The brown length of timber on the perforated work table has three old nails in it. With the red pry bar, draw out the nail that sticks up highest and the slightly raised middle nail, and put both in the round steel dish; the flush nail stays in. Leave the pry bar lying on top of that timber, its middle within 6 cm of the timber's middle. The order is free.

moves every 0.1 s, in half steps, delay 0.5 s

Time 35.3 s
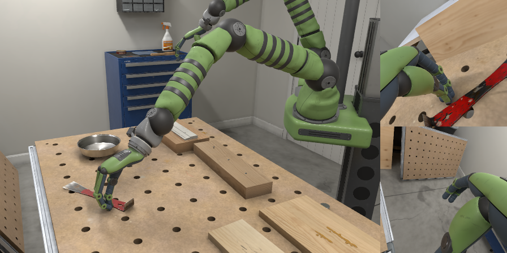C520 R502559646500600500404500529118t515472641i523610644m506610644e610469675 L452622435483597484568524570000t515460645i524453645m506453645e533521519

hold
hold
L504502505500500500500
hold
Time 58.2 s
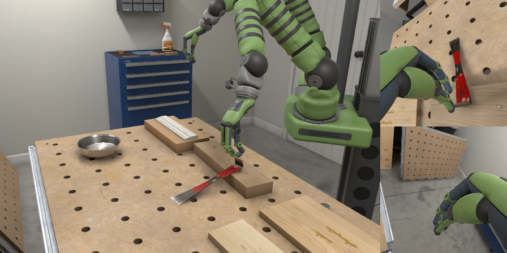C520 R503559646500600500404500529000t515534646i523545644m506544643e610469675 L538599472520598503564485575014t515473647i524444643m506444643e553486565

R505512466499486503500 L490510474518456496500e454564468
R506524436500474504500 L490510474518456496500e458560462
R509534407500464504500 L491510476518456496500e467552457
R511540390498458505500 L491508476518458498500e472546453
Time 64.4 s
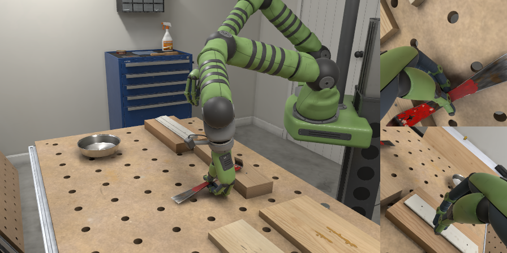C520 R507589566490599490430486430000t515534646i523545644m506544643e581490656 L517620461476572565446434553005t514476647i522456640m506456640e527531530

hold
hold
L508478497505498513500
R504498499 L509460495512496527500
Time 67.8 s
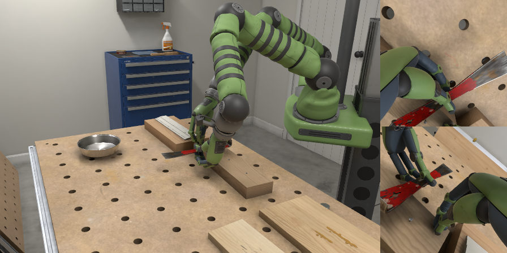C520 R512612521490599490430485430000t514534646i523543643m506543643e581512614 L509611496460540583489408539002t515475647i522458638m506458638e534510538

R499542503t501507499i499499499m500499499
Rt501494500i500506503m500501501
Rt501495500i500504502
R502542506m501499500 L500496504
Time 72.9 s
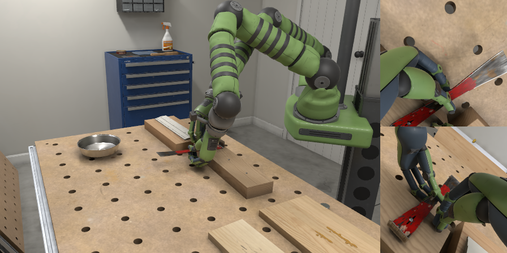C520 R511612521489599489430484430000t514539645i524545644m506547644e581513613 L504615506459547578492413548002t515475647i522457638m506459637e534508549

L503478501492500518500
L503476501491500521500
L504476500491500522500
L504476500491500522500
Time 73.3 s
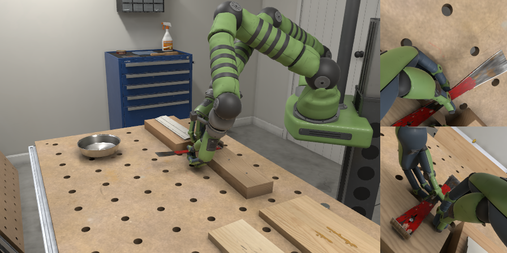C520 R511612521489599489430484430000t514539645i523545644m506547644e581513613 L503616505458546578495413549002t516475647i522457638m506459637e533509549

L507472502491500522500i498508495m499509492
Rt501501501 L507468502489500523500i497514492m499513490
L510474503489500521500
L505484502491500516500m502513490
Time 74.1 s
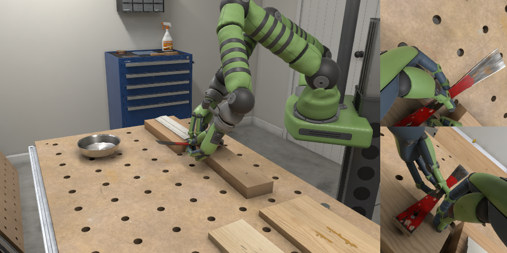C520 R511612521489599489430484430000t514539645i523545644m506546644e581513613 L503608505447543573516420558001t517472647i522455639m504458637e540499549

Rt501501500i499497499
hold
R502556506
R502534506t501499500i499498499 L500496500502500499500
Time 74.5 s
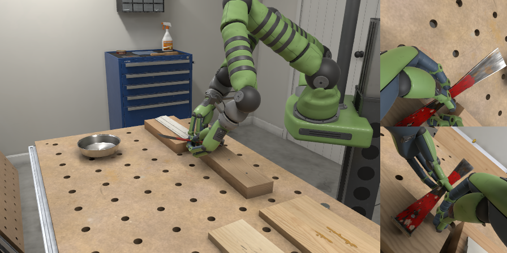C520 R511612521489599489430484430000t514539645i524545644m506547644e581513613 L504606505444542572520423561001t518472647i523455639m507458637e541498549

R503508508 L500494500504500499500
R501474519 L500488500505500496500
R500444536t501501500i499496498 L500484500507500495500
R496430570t501507500i498493497m500495498 L501476502504502494500
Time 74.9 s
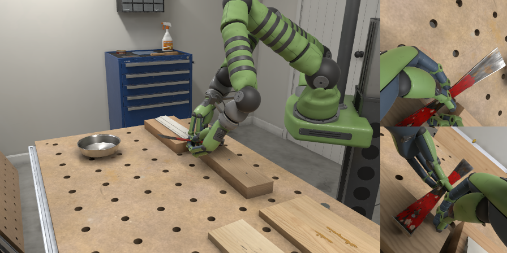C520 R511612521489599489430484430000t514540645i524545644m506547644e581513613 L504606505445542572520423560001t518472647i523455639m507458637e541498549

R493440598t502511499i498491496m499494497 L503474501504502494500e504494505
R490462619502500499500t502512499 L503472501504502494500
R489472626t502514498i497491495m499494496 L499470498507500495500
R489476621502502499500t502511499i497493497m500495497 L491460493507500495500
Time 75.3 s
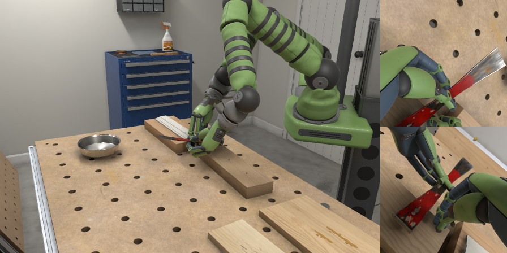C520 R511610523490599490430486430000t514538645i523546644m506546645e580511616 L503605505445541573518421558001t518472647i523455639m507458637e542497548

R492478616t502511499 L478452487506500493500
R492482601t502512498i498492496m500494497 L450460474e494506496
R493484590t501508499i499494497m500496498 L422472462e478526487
R493488575t501503500i500497499m500497499 L403488457502498499500e467542480
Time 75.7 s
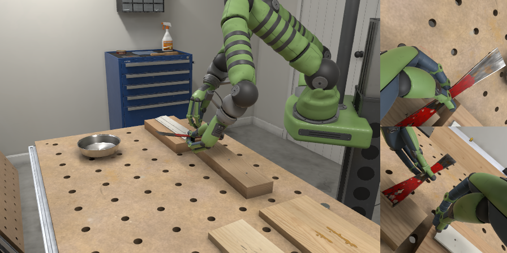C520 R509602538490599490430486430000t514539645i524544644m505546644e581502626 L503601505447541574517419556001t518472647i523455639m507458637e543495549

R497490561t501497500i500501500m500499500 L396494460502494499500e468544482
R501492538 L394500473502482499500e471540498
L393502488502472499500e474536516
Rt500500499 L394508501502464499500e476534532
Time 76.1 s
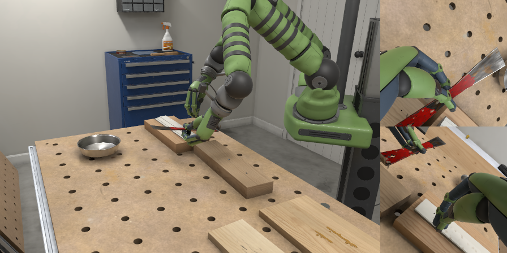C520 R507598558490599491429486431000t514540645i524544644m506546644e582493642 L496594501449540576514417554001t518472647i523455639m507458637e543494549

Ri500499500 L393508505502458499500e477534541
R503500501 L392510508502456499500e478536544
Rt500497500i500499500m499499500 L391510510502456499500e478540544
L391510510501458497500e477544542
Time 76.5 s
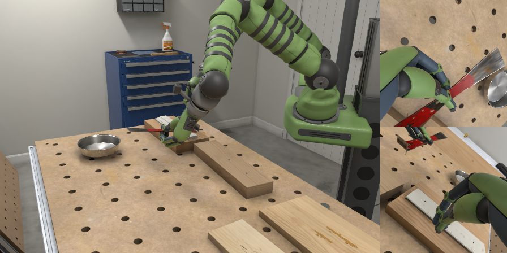C520 R506596566490599491429486431000t514538645i524546644m506546645e582491648 L480594496445540574511416553001t518472647i523455639m507458637e539500546

L392510508501458497500e476550539
Rt500499499m500499499 L392508508501458497500e475554537
L391510510502456499500e474560533
Rm501499499 L391508510502456499500e474566529
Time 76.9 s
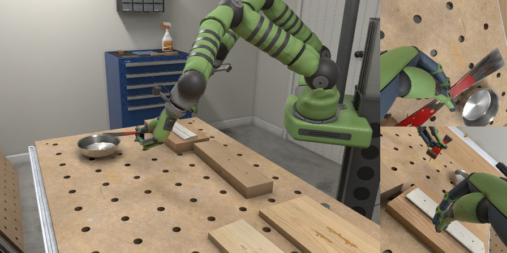C520 R506596566490599491429487431000t515539645i525546645m506547645e582491649 L460596495430539560497415553001t518472647i523455639m507458637e536505552

L391510510504456499500e472576521
Rt500497500 L396512508508460497500e472580506
L407516507513464495500e472580487
L436524504523474492500
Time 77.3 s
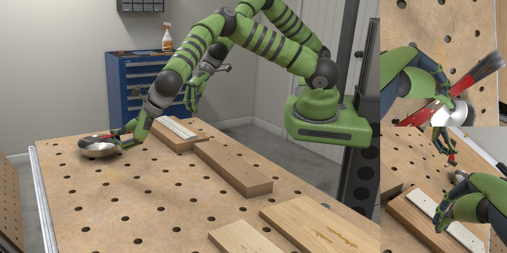C520 R506597566490599491429487431000t514538645i525546645m505546645e582491649 L441598495418540542483415550001t518472647i523455639m507458637e532513559

Rt500499499i499498499 L463528505533484490500
Rt500500499 L488530502539492490500
L499528503541498489500
Rt500498500 L503526503541500489500
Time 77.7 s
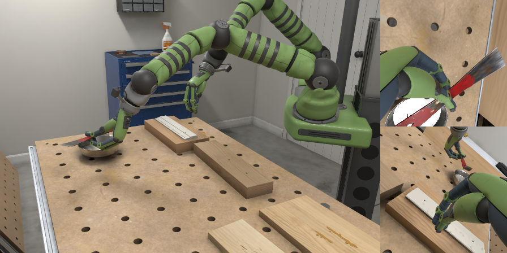C520 R506597566490599491429487431000t515538645i525546645m506546645e582491649 L421600496411541522471414542001t518472647i523455639m507458637e527524563

Ri499499500 L506524504541500489500
L507522506541500489500
Rt500500499i499498499 L505520507539500490500
L504512505528500494500
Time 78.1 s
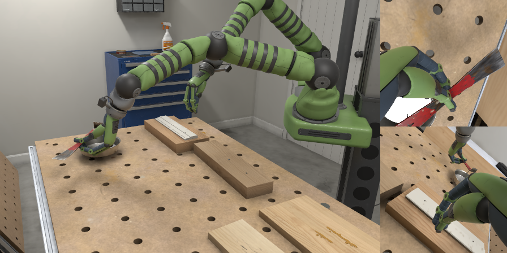C520 R506597566490599491429487431000t515539645i525546645m506546645e582491649 L414606496412542521462410523001t518472647i523455639m507458637e524533555

hold
Rt500498499i500499499
L503496503
hold
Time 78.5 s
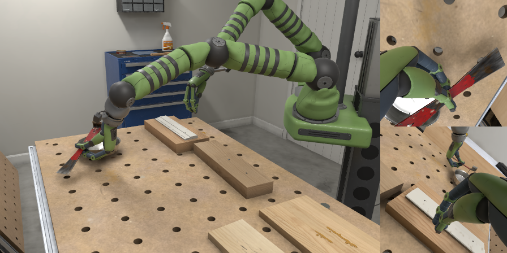C520 R506597566490599491429487431000t515538645i524546645m506546645e582491649 L415611497415542532456410498001t518472647i523455639m507458637e523539539

Rt500498500
hold
hold
Rt500500499i499498499
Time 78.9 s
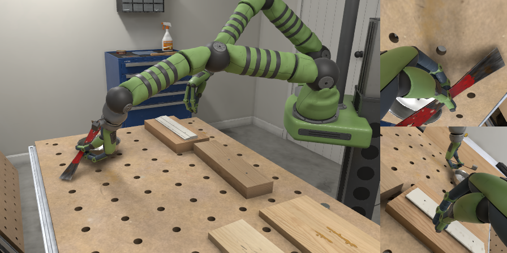C520 R506597566490599491429487431000t515539645i524546644m506546645e582491649 L415612498415541534455411493001t518472647i523455639m507458637e523540536

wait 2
Rt500498500
Ri500498500 L505494502
L506494504
Rt500500499i499498499
Ri499498499
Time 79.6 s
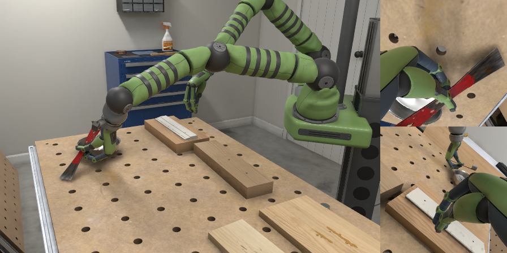C520 R506597566490599491429487431000t515539645i524547644m506547645e582491649 L415612498415540534455411493001t518472647i523455639m507458637e523540536

hold
Rt500498499
Ri499498499
hold
hold
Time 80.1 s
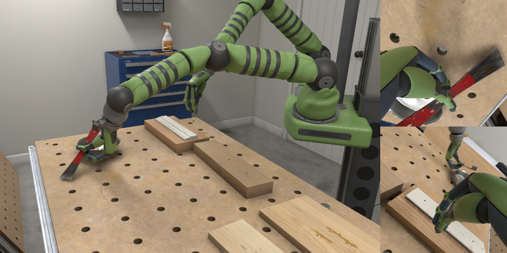C520 R506597566490599491429487431000t515539645i525547644m506547645e582491649 L415612498415540534455411493001t518472647i523455639m507458637e523540537

hold
hold
hold
Rt499498499
hold
hold
hold
hold
hold
hold
hold
Ri500499499
Rt500497499
hold
hold
Rt499498499
hold
Ri499498500
hold
Rt500497499
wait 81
L503472503486500503500e498488530
L508448504471502508500
L520428503459504511500
L540426500458506513500
L575442489466512511500e522422577
L606460480476518509500e528420554
L627478475485524506500e528426524
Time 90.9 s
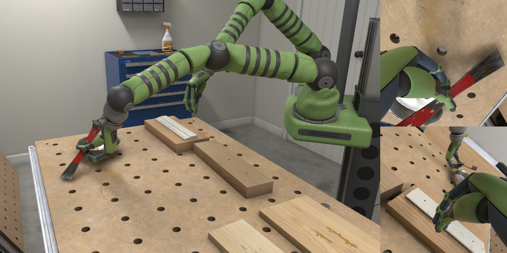C520 R506597566490599491429487431000t515539645i524547645m506547645e582491649 L415609498415541532456410498001t518472647i523455639m507458637e523537541

L635490472492526503500e528434500
L635496474496528501500e526440484
L635498474498528501500e525448476
L635498474498528501500e525452470
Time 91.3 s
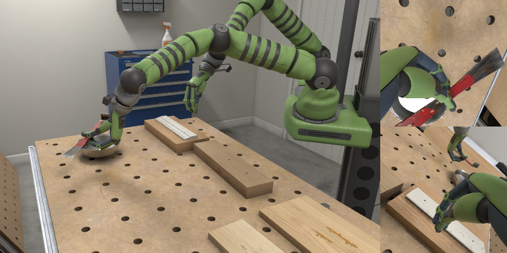C520 R506597566490599491429487431000t515539645i524547645m506547645e582491649 L423600497414542528462409518001t518472647i523455639m507458637e526527552

L635498474498526501500e524456466
L635496472498526501500e524460461
L635496472498528501500e522464456
L635496472498528501500e521470452
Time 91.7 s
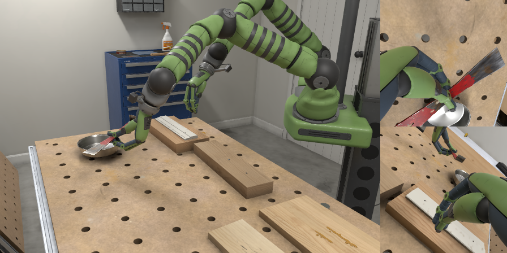C520 R506597566490599491429487431000t515539645i524547645m506547645e582491649 L445598493417541538468410528001t518472647i523455639m507458637e531514555

L635496472498528501500e520474450
L633498474499528503500e520478450
L635498472499528503500e520482446
L633498474499528503500e520484444
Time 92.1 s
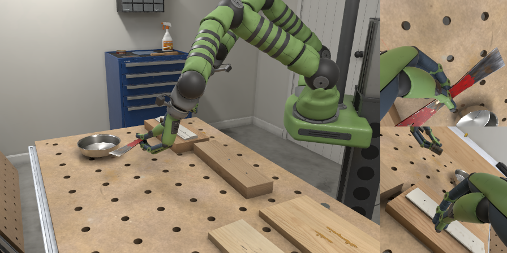C520 R506597566490599491429487431000t515539645i524547645m506547645e582491649 L471598488425541552474410534001t518472647i523455639m507458637e536504548

L633496473496528501500e522486443
L633496474498526501500e521488441
L633498474498526501500e520492439
L633496474498526501500e521496437
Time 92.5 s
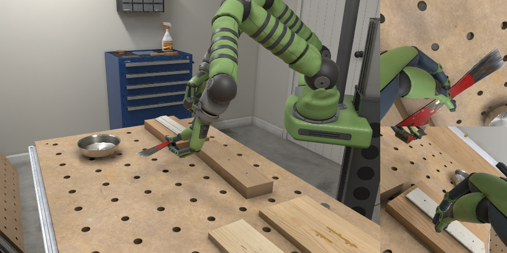C520 R506597566490599491429487431000t515539645i524547645m506547645e582491649 L491598485433541561480410538001t518472647i523455639m507458637e539500542

R506498498 L634498476498528501500e522498439
R511500479 L634500489498526501500e523496447
R521502452500498500500 L632504507500522500500e522494456
R532504420 L629508532501514497500e519490472
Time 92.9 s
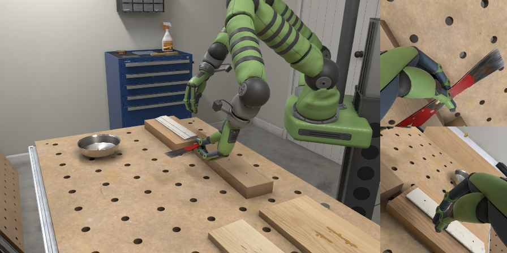C520 R506597566490599491429487431000t515539645i524547645m506547645e582491649 L516598480444541571488410543001t518472647i523455639m507458637e544497530

R542506399500496500500e513512419 L621514551500508496500e516488486
R548506387e517516408 L611518566502504493500e513488495
R548510382e519522408 L599522572e510492498
R545516385499496503500 L584530571502502493500
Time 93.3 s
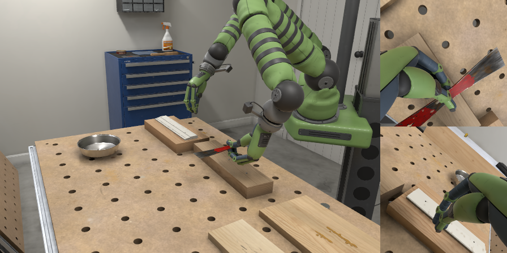C520 R507597564490599491429487431000t515539645i524547645m506547645e582491648 L536599478453542578494411545001t518472647i523455639m507458637e547496522

R544526394 L565536566499502492500
R538536412 L543540554498502490500
R532546431 L526538542498502490500
R523550451 L512526526
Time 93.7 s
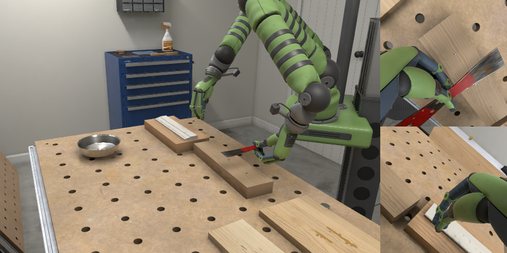C520 R514598545491599491430487429000t515539645i524547645m506547645e585493632 L559602487458542580494410544001t518472647i523455639m507458637e551494518

R516548469 L507512512
R509530484
R506514493
hold
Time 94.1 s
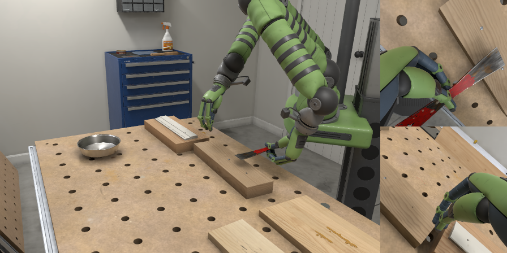C520 R521604529490599491432486428000t515539645i524547645m506547645e589498617 L567609497461544581490411544001t518472647i523455639m507458637e550495519

hold
hold
R503498503
Rm500498499
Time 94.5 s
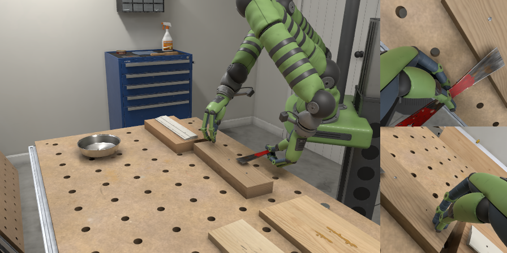C520 R523610525490599490432486428000t515539645i524547645m506547645e592501610 L568611499462545581489411545001t518472647i523455639m507458637e549496519

hold
L500500500
hold
hold
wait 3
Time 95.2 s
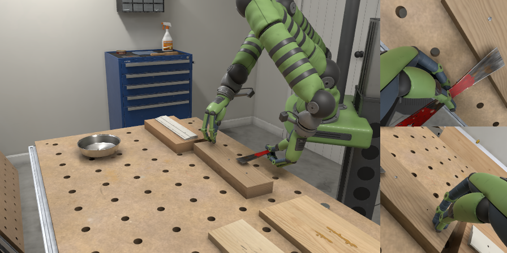C520 R523611525490599490432486428000t515539645i524547645m506546645e593502608 L568611499462545581489411545001t518472647i523455639m507458637e549496519

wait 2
R503502501
R503506501
R503512501
R503514501
R503516501
R503518503t500499500i499497499
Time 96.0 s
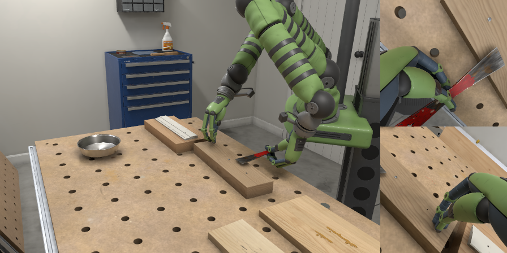C520 R523611525490599490432486428000t515539645i524547645m506546645e593502608 L568611498462545581489411545001t518472647i523455639m507458637e549496519

R503524503t500503499i498495498m500497498
R503530503t501508499i498493497m500495498
R503536503t501510499i498492497m500495498
R503542503t501508499i498494497
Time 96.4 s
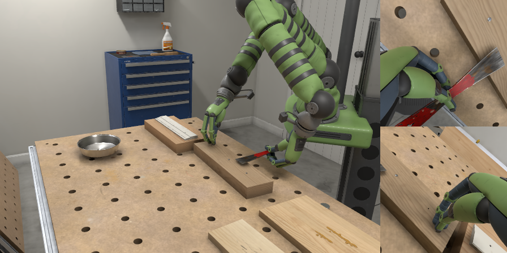C520 R523612524490599490432486428000t515539645i524546645m506546645e594502607 L568611498462545581489411545001t518472647i523455639m507458637e549496519

R503544503t501501500i499498499m500498499
Rt501500500i499499499
Rt501502500i499497499
Rt501504500i498496498m500497498
